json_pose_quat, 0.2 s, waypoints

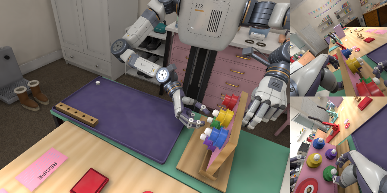R 549 121 86, 7 99 -9, 90 -10 -43, 32, tips 15 23 124, 24 70 126, 6 70 126, -10 40 66, -21 39 60. L 588 239 162, 28 -16 -95, -96 4 -29, 46, tips 15 -16 124, 24 -78 126, 7 -77 125, -10 -40 66, -21 -39 59. Base. Camera 1085 122 535, -73 -31 -60, -43 90 6
{"right": {"position": [0.549, 0.121, 0.086], "rotation": [0.556, -0.638, -0.375, -0.379], "gripper": 0.032, "thumb": [0.015, 0.023, 0.124], "index": [0.024, 0.070, 0.126], "middle": [0.006, 0.070, 0.126], "ring": [-0.010, 0.040, 0.066], "little": [-0.021, 0.039, 0.060]}, "left": {"position": [0.588, 0.239, 0.162], "rotation": [0.049, -0.674, 0.721, -0.154], "gripper": 0.046, "thumb": [0.015, -0.016, 0.124], "index": [0.024, -0.078, 0.126], "middle": [0.007, -0.077, 0.125], "ring": [-0.010, -0.040, 0.066], "little": [-0.021, -0.039, 0.059]}, "base": [0.000, 0.000, 0.000]}

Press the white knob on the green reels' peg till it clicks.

{"right": {"position": [0.558, 0.114, 0.081], "rotation": [0.558, -0.635, -0.388, -0.366], "thumb": [0.016, 0.023, 0.124], "index": [0.023, 0.070, 0.126], "middle": [0.006, 0.069, 0.126]}, "left": {"rotation": [0.047, -0.677, 0.717, -0.156], "gripper": 0.047, "thumb": [0.015, -0.015, 0.124]}, "base": [0.000, 0.001, 0.000]}
